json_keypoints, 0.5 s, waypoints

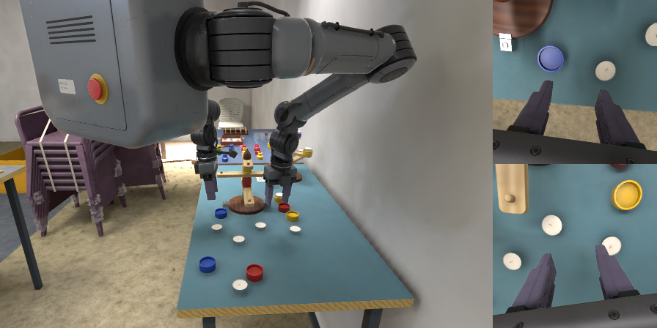R 407 -148 924, 9 11 -99, 77 -64 0, 50. L 346 71 919, 6 -9 -99, -86 -51 0, 53. Base. Camera -364 -499 1336, 81 49 -33, 52 -85 1
{"right": {"points": [396.1, -160.8, 1042.5, 379.7, -125.5, 923.7, 433.6, -170.0, 923.6]}, "left": {"points": [339.1, 81.8, 1038.1, 314.8, 52.6, 918.6, 377.3, 90.1, 918.9]}, "base": [0.0, 0.0, 0.000]}

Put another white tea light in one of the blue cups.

{"right": {"points": [396.1, -160.9, 1042.8, 379.8, -125.5, 924.0, 433.8, -169.9, 924.0]}, "left": {"points": [290.5, 39.9, 971.2, 281.1, 1.4, 852.2, 327.5, 57.7, 852.6]}, "base": [0.1, -0.1, 0.000]}
